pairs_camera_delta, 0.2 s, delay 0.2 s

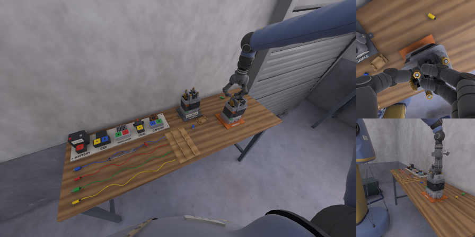R 378 -152 922, 1 68 74, 99 8 -8, 17, tips 0 -20 158, 15 19 160, -15 19 160. Base. Head -4 47. Camera 793, 0 -67 -74

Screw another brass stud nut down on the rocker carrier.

position x=-2 y=+2 z=+2 rotation rx=+0.0 ry=+0.1 rz=+0.1 grip=-10 thumb thumb_x=+0 thumb_y=+4 thumb_z=+1 index index_x=+0 index_y=-6 index_z=+0 middle middle_x=+0 middle_y=-6 middle_z=+0 | head pan=+0.2 tilt=+0.0
